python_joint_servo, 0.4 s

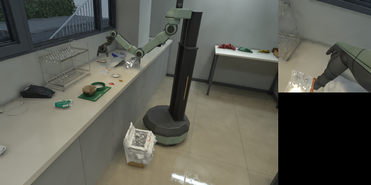R joints 25 42 85 9 -94 25, 753 -231 962, 11 36 -93, 77 -62 -15, 83, tips 19 -13 147, 19 125 148, 8 53 90, -14 49 79. Torso joints 574. Base. Camera 712 1739 1534, -17 -87 -47, -98 17 4
arm.servo_j([0.436, 0.733, 1.481, 0.161, -1.640, 0.443])
arm.gripper.move(0.083)
arm.move_thumb(0.019, -0.013, 0.147)
arm.move_index(0.019, 0.125, 0.148)
arm.move_middle(0.008, 0.053, 0.090)
arm.move_ring(-0.014, 0.049, 0.079)
torso.move(0.574)
base.move(0.000, 0.000, 0.000)

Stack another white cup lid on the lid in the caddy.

arm.servo_j([0.577, 0.816, 1.312, 0.196, -1.594, 0.346])
arm.move_thumb(0.020, -0.014, 0.147)
arm.move_index(0.020, 0.126, 0.148)
arm.move_middle(0.008, 0.053, 0.089)
